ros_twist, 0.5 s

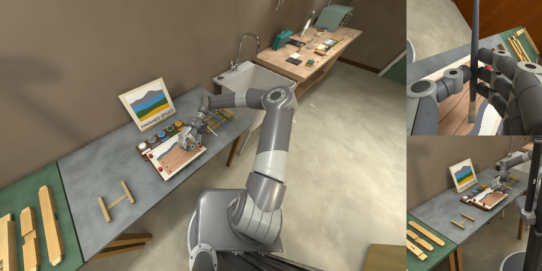R 395 257 139, -83 40 -38, 8 77 64, 5, tips 0 -16 175, 30 12 178, 0 13 178, -30 14 178. Base. Camera 13 158 778, 58 1 -81, 2 -100 0

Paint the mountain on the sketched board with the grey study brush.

twist: {linear: {x: -0.167, y: 0.165, z: -0.001}, angular: {x: 0.00, y: 0.00, z: 0.00}}
gripper: {position: 0.000}
thumb: {thumb_x: 0.000, thumb_y: 0.013, thumb_z: -0.014}
index: {index_x: 0.000, index_y: -0.010, index_z: -0.006}
middle: {middle_x: 0.000, middle_y: -0.008, middle_z: -0.006}
ring: {ring_x: 0.000, ring_y: -0.008, ring_z: -0.006}
cmd_vel: {linear: {x: 0.000, y: 0.000}, angular: {z: 0.000}}
